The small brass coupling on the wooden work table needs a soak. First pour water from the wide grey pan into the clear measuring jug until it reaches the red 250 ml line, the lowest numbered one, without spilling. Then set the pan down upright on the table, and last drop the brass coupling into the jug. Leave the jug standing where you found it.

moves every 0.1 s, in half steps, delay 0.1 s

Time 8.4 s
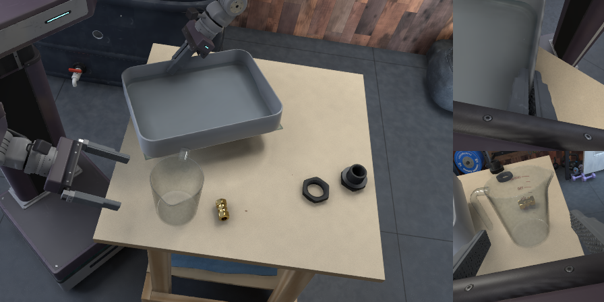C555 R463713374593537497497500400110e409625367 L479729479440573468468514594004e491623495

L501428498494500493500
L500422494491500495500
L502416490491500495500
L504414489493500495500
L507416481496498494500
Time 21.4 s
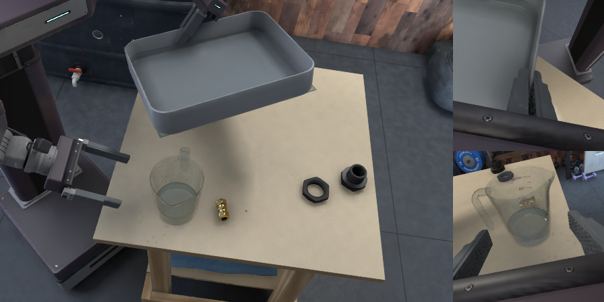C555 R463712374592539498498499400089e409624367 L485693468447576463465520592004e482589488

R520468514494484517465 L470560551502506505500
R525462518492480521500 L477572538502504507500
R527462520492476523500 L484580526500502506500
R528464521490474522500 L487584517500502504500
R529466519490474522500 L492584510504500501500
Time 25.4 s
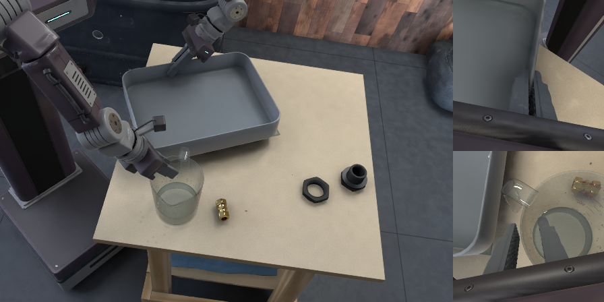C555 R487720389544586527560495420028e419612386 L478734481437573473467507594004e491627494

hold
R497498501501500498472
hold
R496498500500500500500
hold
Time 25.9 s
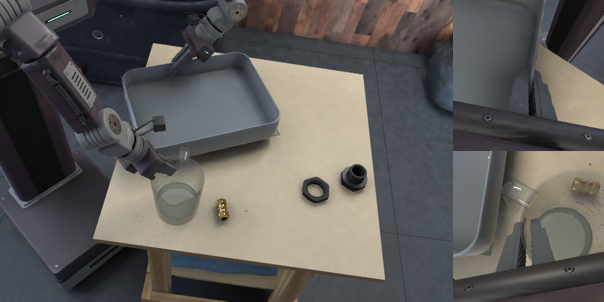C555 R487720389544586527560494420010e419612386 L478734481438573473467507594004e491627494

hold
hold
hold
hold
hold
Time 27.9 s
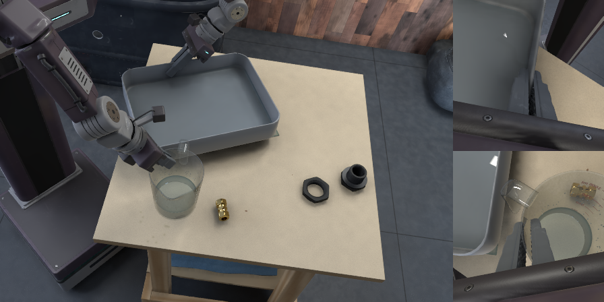C555 R486709390543586528560495420010e417603387 L478734481436572473467507594004e491628494

R493430519503494497500
R493430525508494496500
R492436533512494496500
R492442540516494497500
R489450547518494496500
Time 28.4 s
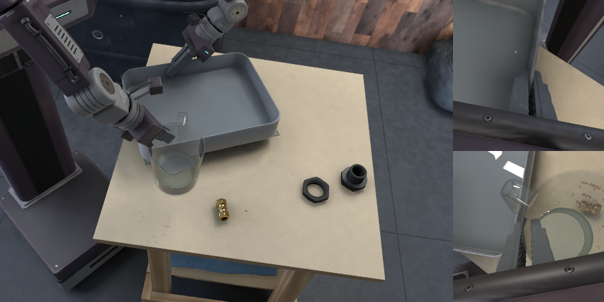C555 R485693397542582538564502423010e413592389 L478734481436572473467507594004e491628494

R488456551520494497500
R485466556520494497500
R487470559521494495500
R485476563522494498500
R485480563522494498500
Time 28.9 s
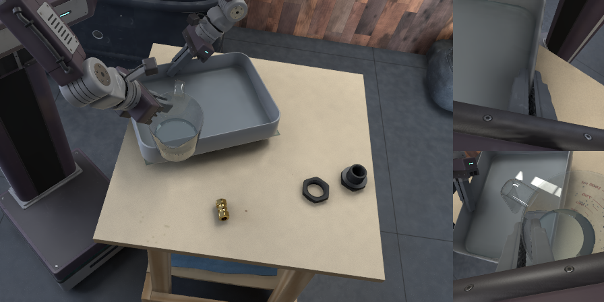C555 R483685412541572556569515429010e412590391 L478734481437573473467507594004e491627494

R485486565522492498500
R483488564522494499500
R483488564522494499500
R483490564522494498500
R483492564522494499500
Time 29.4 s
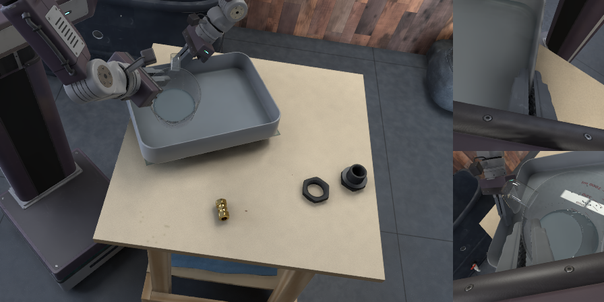C555 R480683428538560570572528437010e414592393 L478734481438573473467507594004e491627494

R483492562522494499500
R483494562523494500500
R483494562523494500500
R484494560521494501500
R485494556519494501500
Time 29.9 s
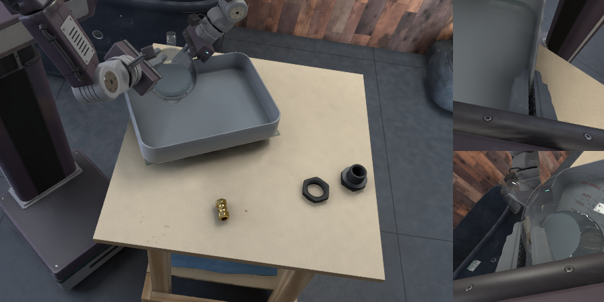C555 R476682447533543584575542449010e419599398 L478734481438574473467507594004e491627494

R486494550517496500500
R487496540515496499500
R488496527511496500500
R492494516506498500500
hold
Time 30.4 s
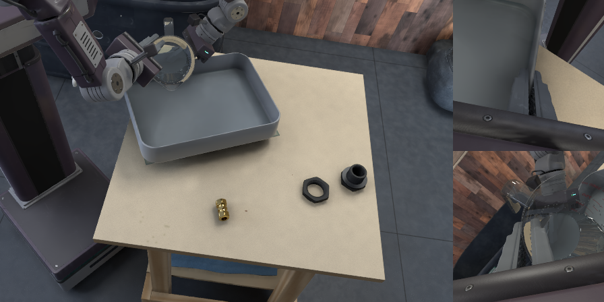C555 R474682457529533590576548457009e422604401 L478734481438573473467507594004e491627494

R494496500503500499500
hold
hold
R497496501503500497500
R496496500
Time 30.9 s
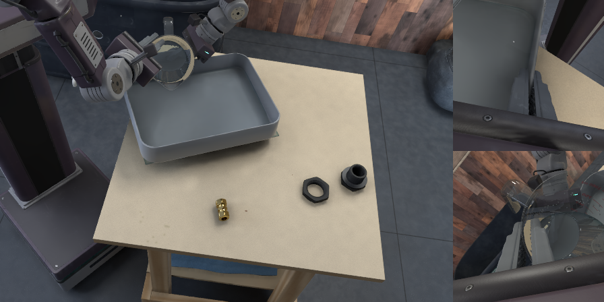C555 R474682457529532590577548458009e422605401 L478734481437573473467507594004e491627494

R494496498505500498500
R495494496507500498500
R498496495509500499500
R498498495508500501500
R496498494508500501500
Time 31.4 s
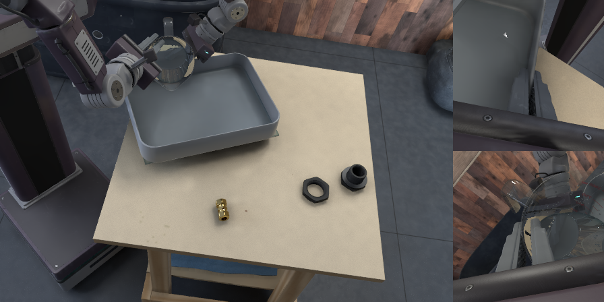C555 R474682456529527592576551461009e423608400 L478734481436572473467507594004e491628494

R495496496509500499500
R495496496509500499500
R497496497509502499500
R497498497509502499500
R495498496507500498500
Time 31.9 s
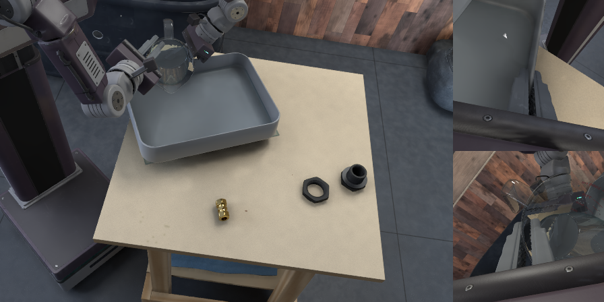C555 R475682455530521593576554464009e423612398 L478734481436572473467507594004e491628494

R495496496
R497496497504500500500
hold
hold
R496496500
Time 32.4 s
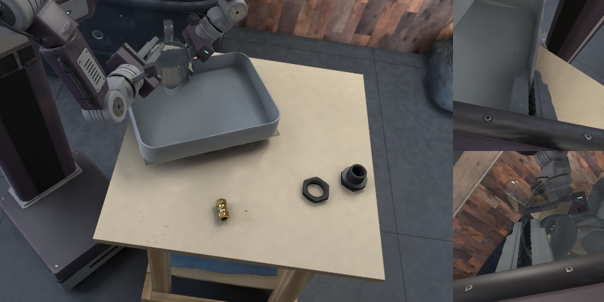C555 R475682454529519594576556465009e423614397 L478734481436572473467507594004e491628494

hold
hold
R494496498503500497500
R495496496505500498500
R497496497506500500500
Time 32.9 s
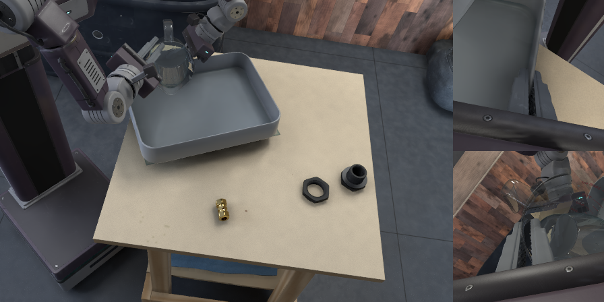C555 R474682454529517594576556466009e424615397 L478734481437573473467507594004e491627494

R497498497506500500500
hold
hold
R496494499503500499500
hold
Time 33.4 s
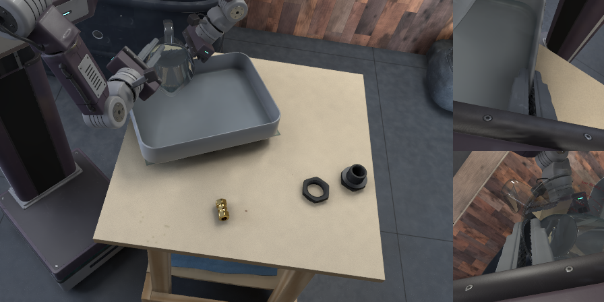C555 R475683454529515594575557467009e424616397 L478734481438574473467507594004e491627494

R496496500
hold
R496496500
R494496498505500498500
R495496496507500498500
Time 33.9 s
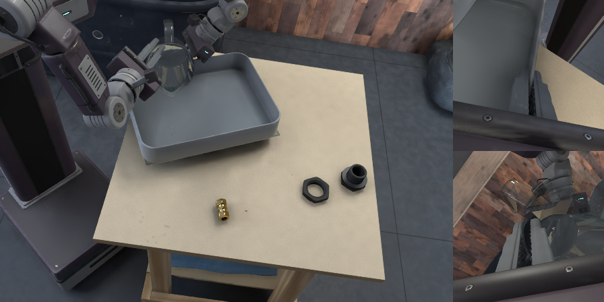C555 R475682454529514595576557468009e424617396 L478734481438574473467507594004e491627494

R495498496
R497498497504500500500
hold
hold
hold
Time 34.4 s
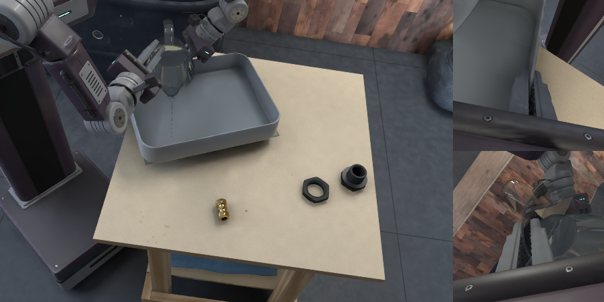C555 R475683453529511595575559470009e424620396 L478734481437573473467507594004e491627494

hold
hold
R496496499505500498500
R497498497507500498500
hold
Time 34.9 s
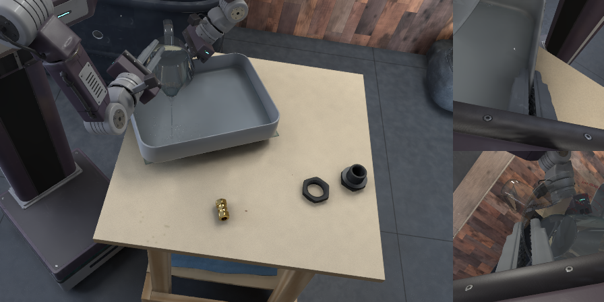C555 R475683453529509595575559471009e424621395 L478734481437572473467507594004e491628494

R495496496504500500500
hold
hold
hold
hold
